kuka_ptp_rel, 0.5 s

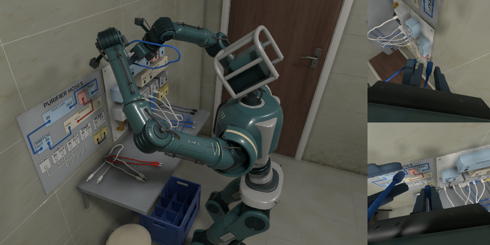R joints 147 -12 -100 50 104 -89 61, 491 97 1370, 73 -4 -68, -3 -100 2, 13. L joints 130 41 -81 68 131 -73 100, 511 140 1424, 44 -77 -45, 60 -12 79, 28. Torso joints 375. Base. Camera -62 955 1763, 30 -78 -56, -93 -37 1

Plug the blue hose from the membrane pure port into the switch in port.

R: GRIP(0.0)
L: GRIP(0.0)
